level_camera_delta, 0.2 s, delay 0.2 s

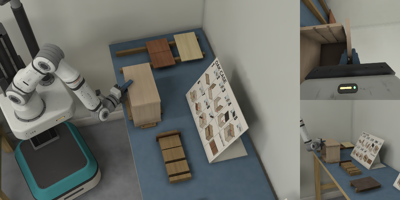R -157 1497 1196, 61 2 79, 2 -100 1, 12. Base. Camera 1680, -3 81 59, 100 4 0

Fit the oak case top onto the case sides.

R500504501500500498488 B500500500
